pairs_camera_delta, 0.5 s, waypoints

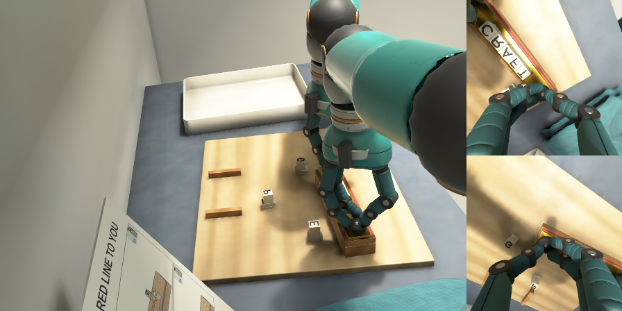R 156 7 850, 7 84 54, 56 41 -71, 6, tips 0 -9 145, 12 16 147, -12 12 146. L 177 83 718, 15 86 49, 82 17 -55, 5, tips 0 9 144, 12 -10 145, -12 -16 147. Base. Camera 526, -11 -85 -51

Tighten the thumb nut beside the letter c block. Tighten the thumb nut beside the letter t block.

R: position x=+4 y=+8 z=+6 rotation rx=+3.8 ry=+29.4 rz=+15.9 grip=-6 thumb thumb_x=+0 thumb_y=+23 thumb_z=-13 index index_x=+0 index_y=-21 index_z=-9 middle middle_x=+0 middle_y=-17 middle_z=-8 | L: position x=-2 y=+10 z=+2 rotation rx=+3.0 ry=+28.2 rz=+17.2 grip=-5 thumb thumb_x=+0 thumb_y=-22 thumb_z=-12 index index_x=+0 index_y=+16 index_z=-7 middle middle_x=+0 middle_y=+22 middle_z=-9 | base forward=+0 left=+0 turn_left=+0.0
